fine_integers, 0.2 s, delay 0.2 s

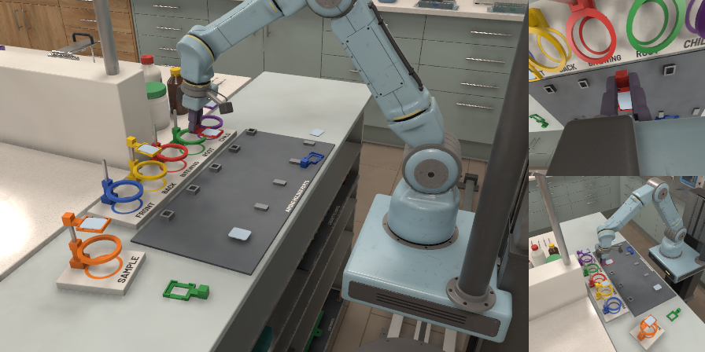R 613 40 1022, 18 1 -98, 0 -100 -1, 15. Camera 20 972 1529, 34 -79 -51, -92 -39 -2
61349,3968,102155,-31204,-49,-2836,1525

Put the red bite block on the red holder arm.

69031,5801,105464,-31217,131,-2805,0
